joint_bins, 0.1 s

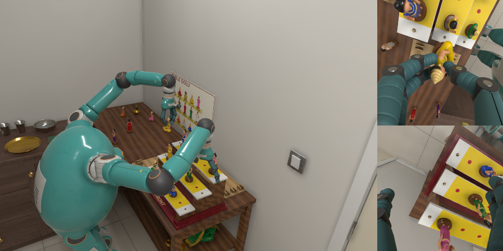R joints 104 100 -62 101 111 -108 -93, 402 -418 1139, 1 0 -100, -53 85 -1, 126, tips 0 -75 145, 12 75 146, -12 74 146. L joints 141 39 -88 74 -53 97 -99, 454 -4 1196, 1 0 -100, -96 -28 0, 6, tips 0 12 145, 12 -11 146, -12 -13 147. Torso joints 454. Base. Camera -233 -1259 1907, 49 75 -45, 85 -52 5

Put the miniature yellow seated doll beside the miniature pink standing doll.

128 128 128 128 128 128 128 255 128 128 128 128 128 128 128 128 128 129 122 129 121 128 130 125 0 128 128 128 128 128 128 128 128 128 128 128 128 128
